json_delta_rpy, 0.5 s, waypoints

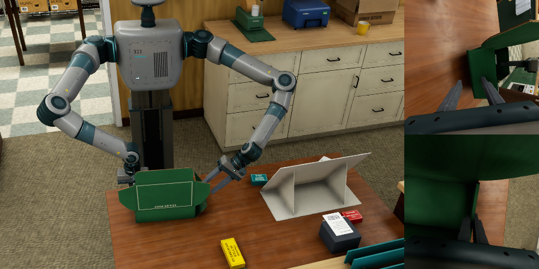R 520 -127 44, 1 0 -100, -5 -100 0, 8. L 534 193 81, -4 -69 -72, -3 -72 69, 58. Base. Camera 1879 -125 1339, -80 17 -58, 19 98 2

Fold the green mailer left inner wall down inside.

{"right": {"position": {"x": 0.6, "y": -0.6, "z": -1.8}, "rotation": {"roll": 0.3, "pitch": 0.1, "yaw": 0.0}, "grip": 0.03}, "left": {"position": {"x": -3.3, "y": -70.3, "z": 0.7}, "rotation": {"roll": 3.1, "pitch": -0.3, "yaw": -0.4}, "grip": 0.50}, "base": {"forward": -0.2, "left": -0.4, "turn_left": 0.0}}
